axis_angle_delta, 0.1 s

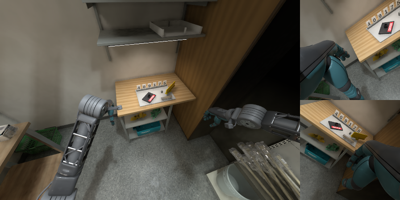R 447 -449 339, 0 0 -100, 100 0 0, 31, tips 15 24 125, 21 70 126, 4 70 125, -12 70 122. L 619 89 391, 0 0 -100, -100 0 0, 96, tips 15 12 123, 21 -106 124, 4 -106 125, -13 -107 122. Base. Camera 237 -22 859, 67 -19 -72, -28 -96 0

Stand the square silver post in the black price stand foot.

right position: 0.0 0.0 0.0; gripper: 3.1; thumb: 0.0 0.0 0.0; index: 0.0 0.0 0.0; middle: 0.0 0.0 0.0; ring: 0.0 0.0 0.0
left position: 0.0 0.0 0.0
base: 1.0 0.0 0.4
